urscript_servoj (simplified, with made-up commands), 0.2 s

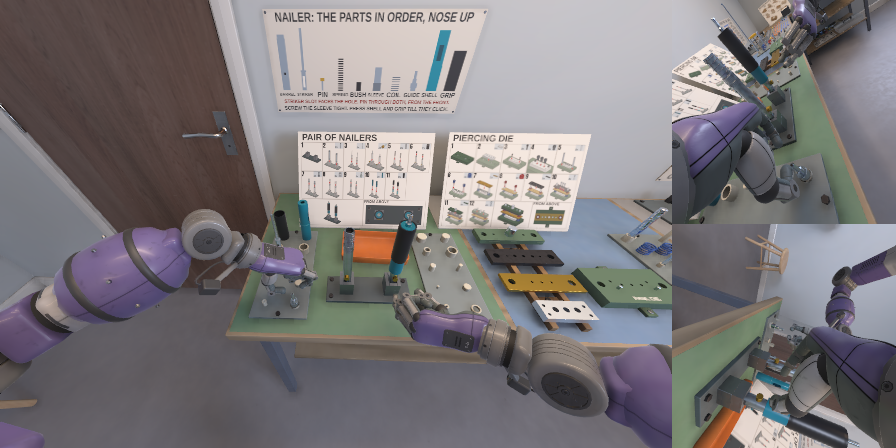R joints 97 69 -112 126 -99 -12 79, 434 -89 885, 87 37 -34, -39 92 0, 18, tips 15 24 124, 15 70 126, 6 44 74, -10 40 66. L joints 53 57 -36 118 78 -61 -27, 429 155 851, 2 -5 -100, -40 92 -6, 16, tips 18 -25 107, 17 -69 108, 6 -44 73, -10 -40 65. Torso joints 409. Base. Head 10 42. Camera 176 14 1296, 73 13 -67, 17 -99 0
right: servoj([1.6866, 1.2092, -1.9515, 2.2074, -1.7308, -0.2163, 1.3813])
right: rq_move(207)
right: set_thumb([0.015, 0.024, 0.124])
right: set_index([0.015, 0.070, 0.126])
right: set_middle([0.006, 0.044, 0.074])
right: set_ring([-0.010, 0.040, 0.066])
left: servoj([0.9291, 0.9929, -0.6306, 2.0585, 1.3556, -1.0713, -0.4669])
left: rq_move(211)
left: set_thumb([0.018, -0.025, 0.107])
left: set_index([0.017, -0.069, 0.108])
left: set_middle([0.006, -0.044, 0.073])
left: set_ring([-0.010, -0.040, 0.065])
set_torso([0.409])
set_base([0.000, 0.000, 0.0000])
set_head([0.1728, 0.7334])

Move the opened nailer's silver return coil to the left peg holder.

right: rq_move(208)
right: set_index([0.015, 0.069, 0.126])
left: servoj([0.9418, 0.9968, -0.6250, 2.0668, 1.3671, -1.0855, -0.4566])
left: set_middle([0.007, -0.044, 0.074])
left: set_ring([-0.010, -0.040, 0.066])
